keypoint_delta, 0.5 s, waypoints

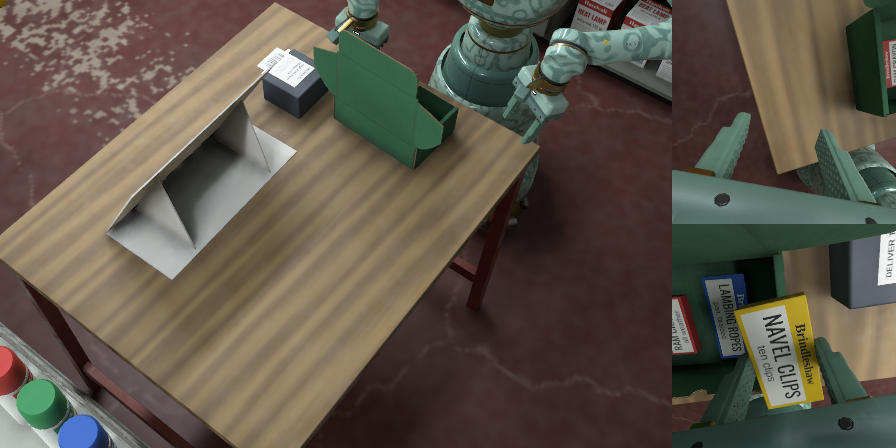R 62 1330 1318, -1 100 2, -85 -2 53, 53. L 383 1277 1084, -27 96 -4, -42 -8 90, 60. Base. Camera 1459, 0 84 55, 100 -1 0

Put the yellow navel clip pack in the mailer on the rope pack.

R548562448492499493512501505 L500500500 B500500500
